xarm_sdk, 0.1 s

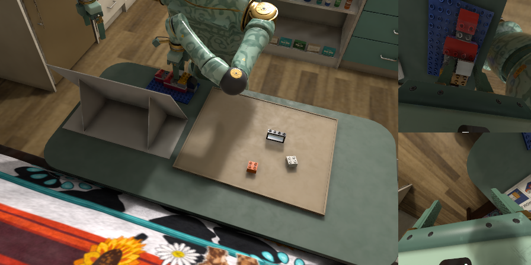R 455 -332 183, 0 0 -100, 35 94 0, 110. L 385 8 61, 0 0 -100, -99 -15 0, 42. Base. Camera 1272 590 957, -56 -31 -77, -50 87 2
right.set_servo_cartesian([455.1, -332.3, 182.7, 180.0, 0.1, 159.8])
right.set_gripper_position(850)
left.set_servo_cartesian([384.9, 8.3, 61.3, -179.8, 0.0, -81.3])
left.set_gripper_position(322)
base.move(0.0, 0.0, 0.0)

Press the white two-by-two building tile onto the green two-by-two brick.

right.set_servo_cartesian([455.1, -332.3, 182.8, 180.0, 0.2, 159.8])
left.set_servo_cartesian([385.0, 8.3, 62.1, -179.9, -0.1, -81.3])
